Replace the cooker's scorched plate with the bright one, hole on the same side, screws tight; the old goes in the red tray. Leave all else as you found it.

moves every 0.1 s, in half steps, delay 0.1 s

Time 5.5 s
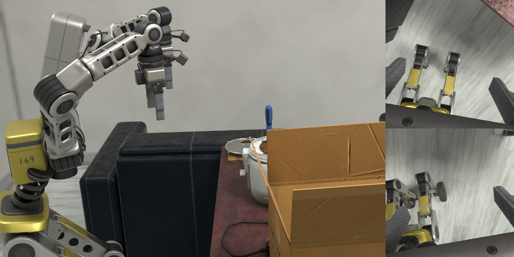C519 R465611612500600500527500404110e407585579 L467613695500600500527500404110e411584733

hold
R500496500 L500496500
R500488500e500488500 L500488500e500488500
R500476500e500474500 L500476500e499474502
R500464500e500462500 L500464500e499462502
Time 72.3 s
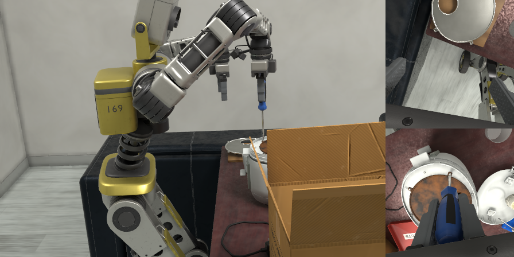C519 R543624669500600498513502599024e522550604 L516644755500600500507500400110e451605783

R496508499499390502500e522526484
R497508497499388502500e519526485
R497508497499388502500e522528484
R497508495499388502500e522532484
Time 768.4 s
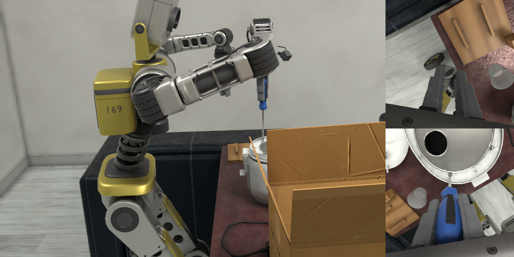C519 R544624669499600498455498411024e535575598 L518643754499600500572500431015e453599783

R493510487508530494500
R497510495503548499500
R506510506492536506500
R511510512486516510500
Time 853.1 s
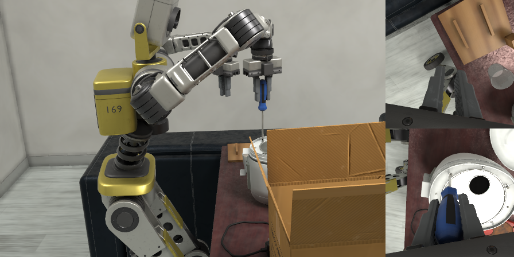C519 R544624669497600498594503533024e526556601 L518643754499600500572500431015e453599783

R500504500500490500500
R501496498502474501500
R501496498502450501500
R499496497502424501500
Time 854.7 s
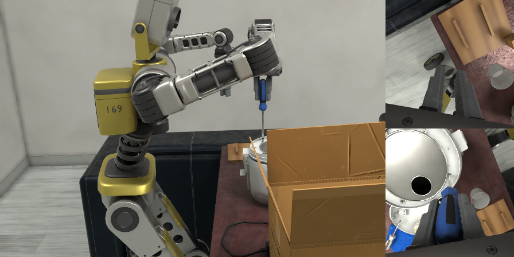C519 R544624667497600500401497515024e535575596 L518643754499600500572500431015e453599783

R501500498504386499500
R500500500504388499500
R502500501503388499500
R502500501503386499500e504514501
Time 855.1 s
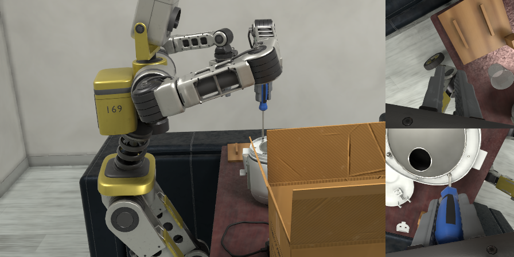C519 R544624667498600501423499436024e537579596 L518643754499600500572500431015e453599783

R500500500503386499500
R500500500504386499500
R499500502504386499500
R499500502503386499500
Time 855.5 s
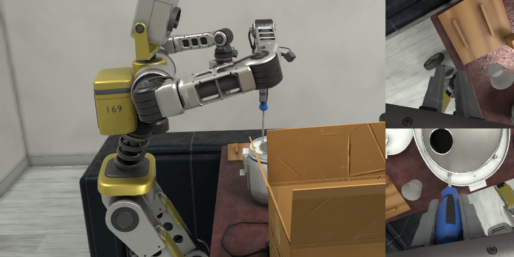C519 R544624667497600502487502401024e537582596 L518643754499600500572500431015e453599783

R499500502503386497500
R499500502503390497500
R499502502503400499500
R499502502503418499500
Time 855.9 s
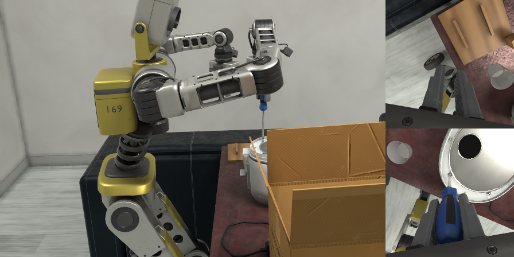C519 R544624668497600502570503429024e538586597 L518643754499600500572500431015e453599783

R498504499501452498500
R499504497500482500500
R500506500
R500510500
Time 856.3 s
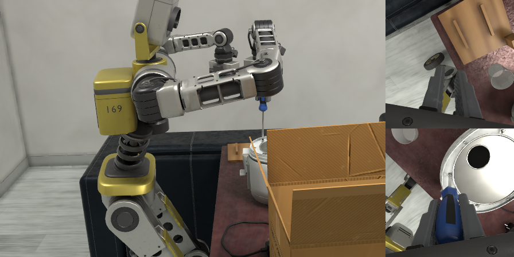C519 R544624668497600502584503446024e538587597 L518643754499600500572500431015e453599783

hold
hold
R500510500499528502500
R500510500497548501500e499494497
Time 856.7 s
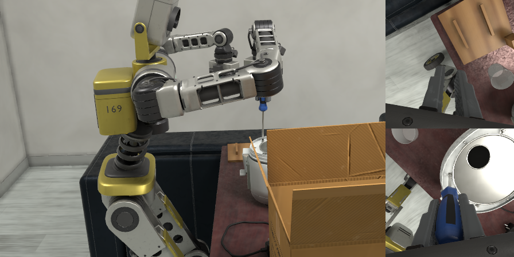C519 R544624668498600502583503444024e538587597 L518643754499600500572500431015e453599783

R496510507493536496500e496480511
R492510512488518492500e494472525
R493510510490520493500e493470517
R499510502497532497500e495480503
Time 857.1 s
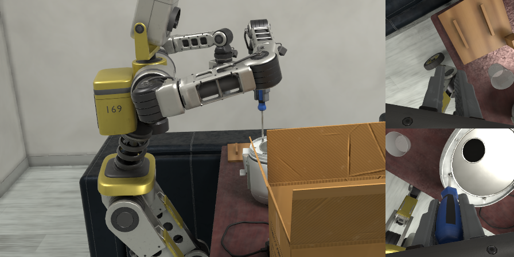C519 R543624669501600497567497426024e538583599 L518643754499600500572500431015e453599783

R505510491507552504500
R509510484513570506500
R505510489507586504500
R501510496500596500500
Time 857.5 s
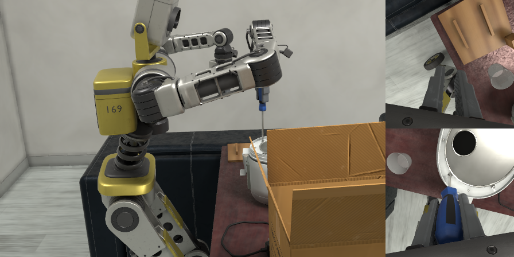C519 R544624667499600503524503403024e537580595 L518643754499600500572500431015e453599783

R498510499498600499500
R496510499498602499500
R498510499500602500500
R498510499500602500500e494480500
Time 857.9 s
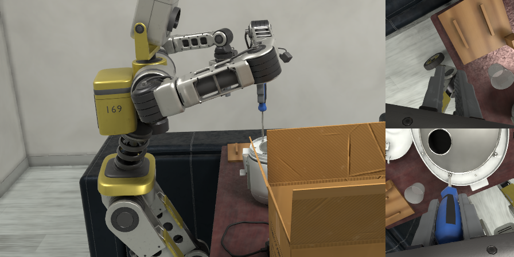C519 R543624667501600502462502408024e536578595 L518643754499600500572500431015e453599783

R498510499500602500500
R497510501500600500500
R497510501498592499500
R499510502500578500500
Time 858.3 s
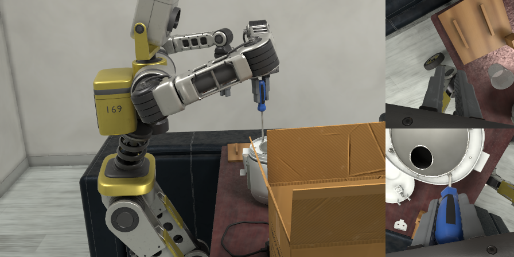C519 R543624668503600500407502462024e534573596 L518643754499600500572500431015e453599783

R500510500499548502500
R500510500499520502500
hold
hold
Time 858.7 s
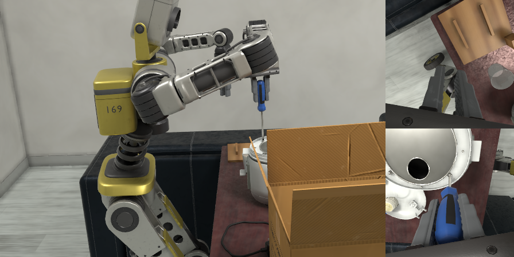C519 R543624668502600500402502482024e534572596 L518643754499600500572500431015e453599783

R500510500500534500500
R499510502500566500500
R499510502500590500500
R499510502500602500500e491478510
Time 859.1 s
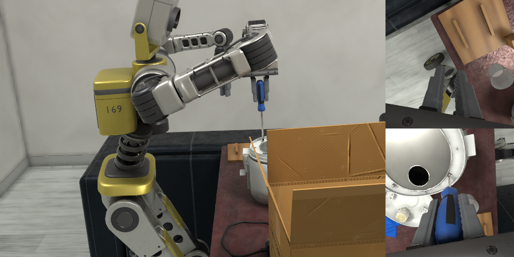C519 R542624668502600499402503522024e533570597 L518643754499600500572500431015e453599783

R501510503500610500500e488474511
R501510503500610500500
R501510503500610500500
R501510503498610499500
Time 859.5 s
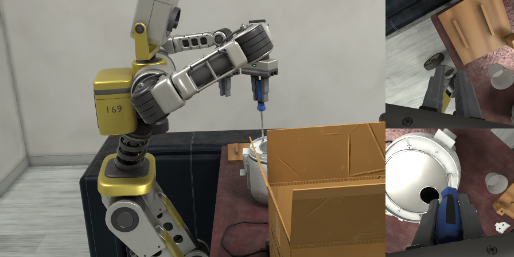C519 R542624668501600498438503579024e531565598 L518643754499600500572500431015e453599783

R501510503498612499500
R504510501500612500500
R504510501500610500500
R504510501500610500500e484474512
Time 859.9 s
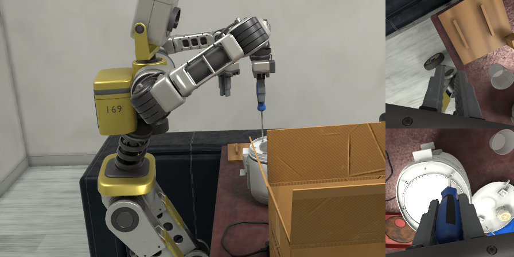C519 R543624669499600497514503599024e529561600 L518643754499600500572500431015e453599783

R504510501498610499500
R503510499499608497500
R503510497499596497500
R505510497500580500500
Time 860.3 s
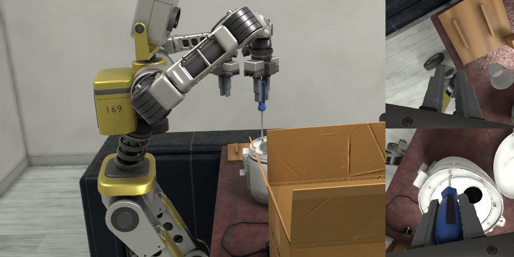C519 R543624669498600498579503561024e525555602 L518643754499600500572500431015e453599783

R503510499498548499500
R503510499498518499500
R501510498
hold
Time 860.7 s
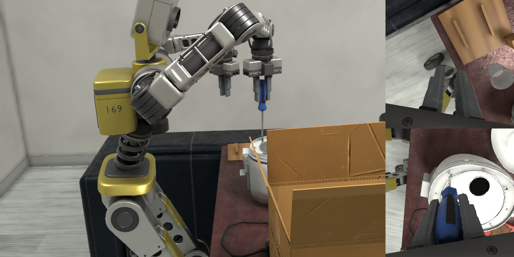C519 R544624669497600499593503536024e523553603 L518643754499600500572500431015e453599783

hold
R501494498498490499500
R503480499500476500500
R504480501502450501500
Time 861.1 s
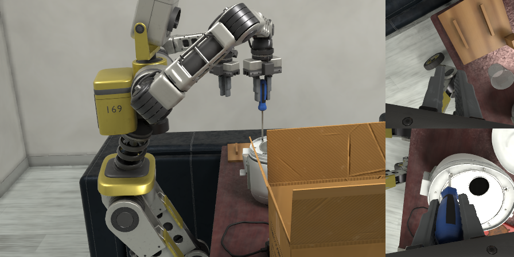C519 R544622669497600498590503544024e523553602 L518643754499600500572500431015e453599783

R504492499502424501500
R511498497504404501500
R518500495504394501500
R525500495504392501500
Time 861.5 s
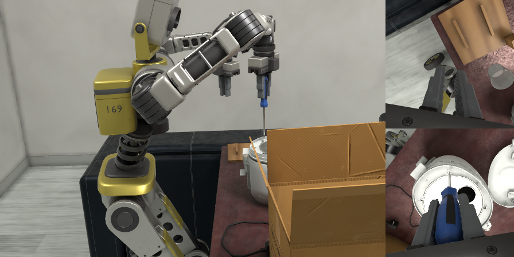C519 R545621668497600499552503585024e526557601 L518643754499600500572500431015e453599783

R529500494504390501500
R533500494504390501500
R535502494504390499500e514528496
R539502495504390499500e513526500
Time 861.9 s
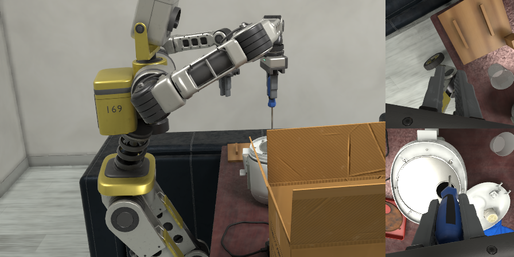C519 R553621667497600500464499593024e532566599 L518643754499600500572500431015e453599783

R542500494504390499500e514528502
R542500494504388499500e513528504
R542500494503388497500e511526505
R544500495503390497500e508524507
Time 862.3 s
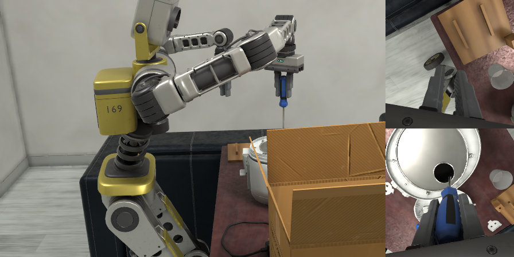C519 R561621666498600501411498546024e534570599 L518643754499600500572500431015e453599783

R544500495503390499500e507522511
R541500496503388499500e507522513
R539502497503388497500e505518512
R534500498503390497500e504516514
